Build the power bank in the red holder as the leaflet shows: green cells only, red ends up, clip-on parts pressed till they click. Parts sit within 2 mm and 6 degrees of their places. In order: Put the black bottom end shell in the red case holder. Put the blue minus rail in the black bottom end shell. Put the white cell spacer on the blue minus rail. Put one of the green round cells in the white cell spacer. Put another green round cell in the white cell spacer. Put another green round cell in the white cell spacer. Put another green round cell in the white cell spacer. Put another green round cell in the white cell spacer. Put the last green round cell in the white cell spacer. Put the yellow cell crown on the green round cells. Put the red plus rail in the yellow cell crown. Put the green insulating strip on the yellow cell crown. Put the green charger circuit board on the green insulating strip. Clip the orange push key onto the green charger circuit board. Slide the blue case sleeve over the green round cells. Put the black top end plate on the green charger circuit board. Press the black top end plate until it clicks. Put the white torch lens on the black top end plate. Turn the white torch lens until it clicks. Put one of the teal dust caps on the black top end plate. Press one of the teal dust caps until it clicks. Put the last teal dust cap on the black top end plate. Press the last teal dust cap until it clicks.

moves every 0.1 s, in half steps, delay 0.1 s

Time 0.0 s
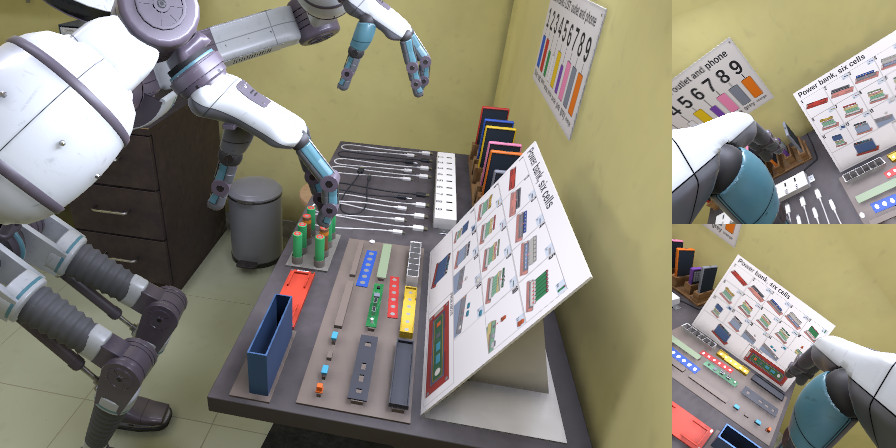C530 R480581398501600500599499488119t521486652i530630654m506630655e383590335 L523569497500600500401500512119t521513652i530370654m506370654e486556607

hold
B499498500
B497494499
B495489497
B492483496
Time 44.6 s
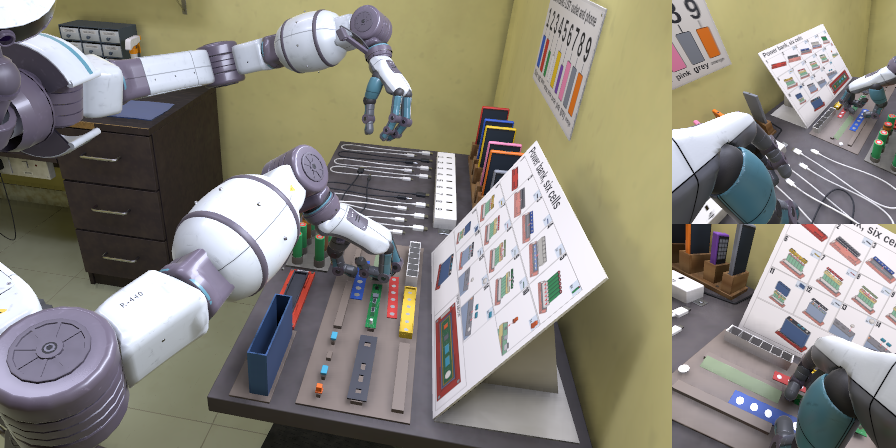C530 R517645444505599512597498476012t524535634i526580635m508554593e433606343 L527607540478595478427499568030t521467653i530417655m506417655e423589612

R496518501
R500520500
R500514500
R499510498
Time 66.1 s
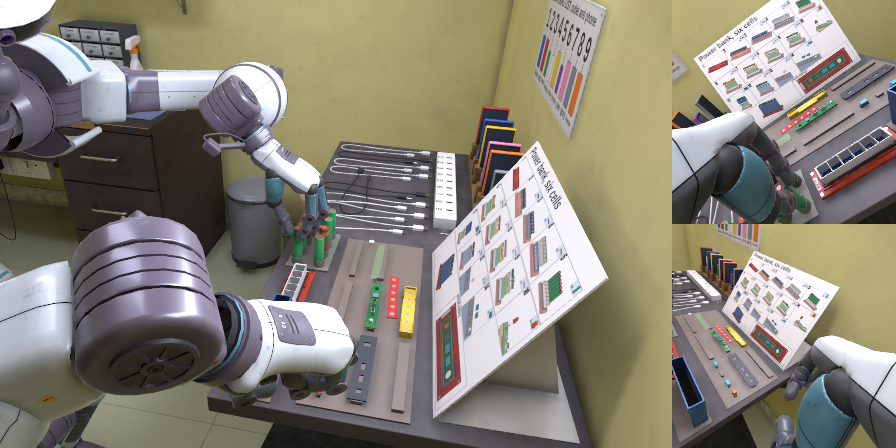C530 R489606343489595528594500535011t524536633i526580635m509554592e367590294 L484628460504600500402503520007t522456653i530430654m505427654e454595580

L506472442502522503500e527486459
L505496433502526503500e527500455
L504510446501522502500e519508467
L502514467498514501500e508510480
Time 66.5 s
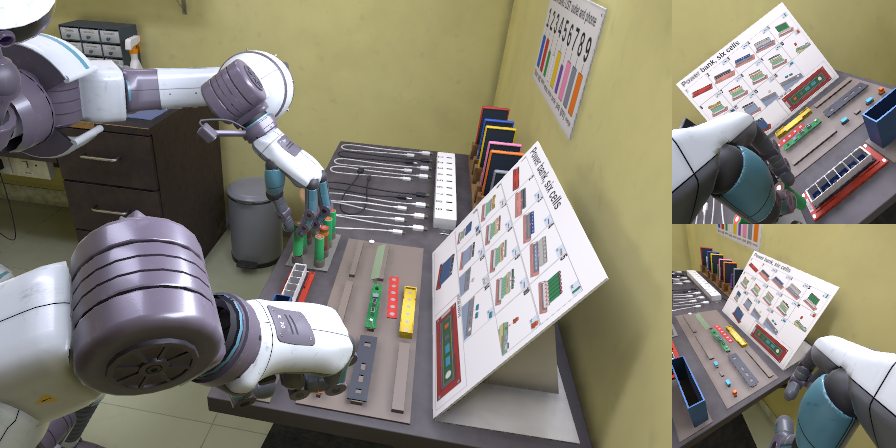C530 R489606343489595528594501535011t524536633i526580635m509554592e367591294 L485622449502600501406501533007t522456653i531430654m506427654e460591571

L500508486
L500502497
hold
hold
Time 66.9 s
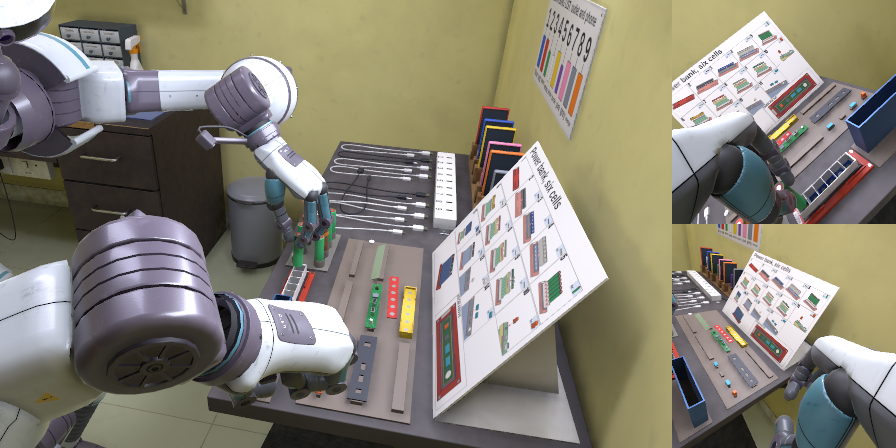C530 R489606343489595528594500535011t524536633i526580635m509554592e367590294 L485623445501600501408501539007t522456653i531430654m506427654e461593569

L501504502500500497500
L501508502501500494500
hold
hold
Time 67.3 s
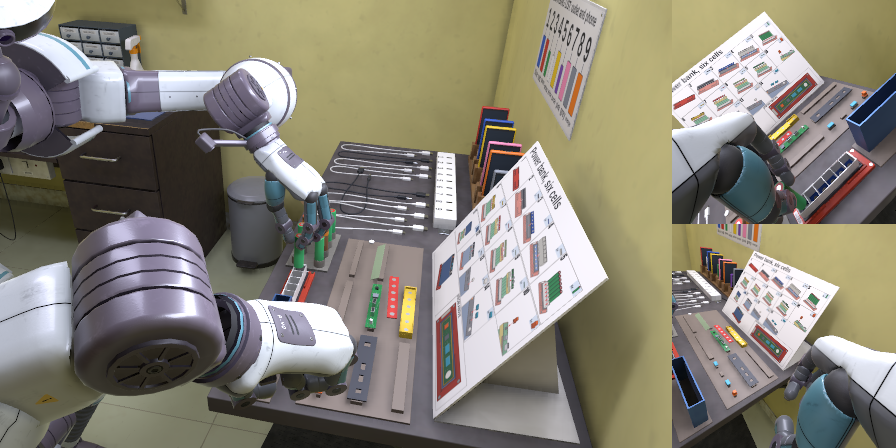C530 R489606343489595528594500535011t524536633i526580635m509554592e367590294 L486624445503600501408503539007t522456653i531430654m506427654e461593569

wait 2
L500502500
L500506500
L500508500
hold
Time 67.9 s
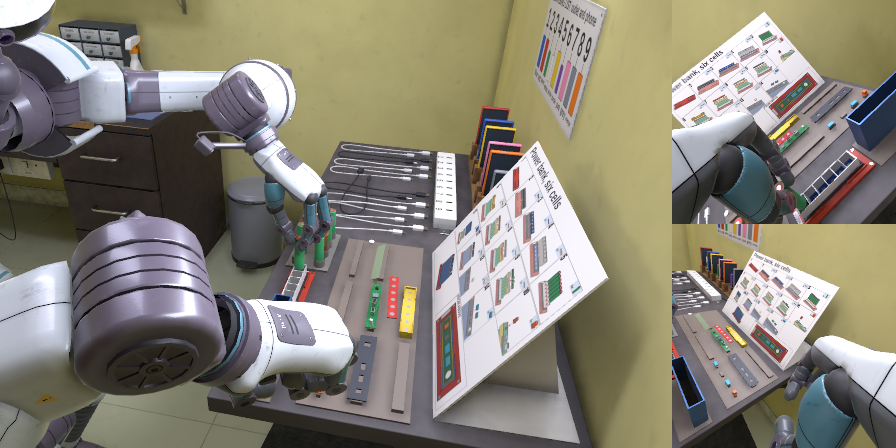C530 R489606343489595528594500535011t524536633i526580635m509554592e367590294 L486625445504600501408503539007t522456653i531430654m506427654e461594569

L500502500
hold
hold
L500510500
L500518500
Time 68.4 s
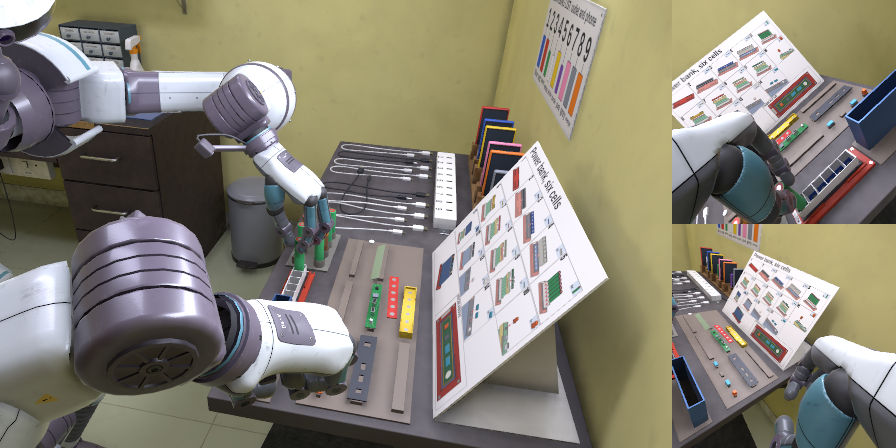C530 R489606343489595528594500535011t524536633i526580635m509554592e367590294 L486626445504600501408503539007t522456653i531430654m506427654e461594569

L500524500
L500520500
L499514498
L499504498499500498500
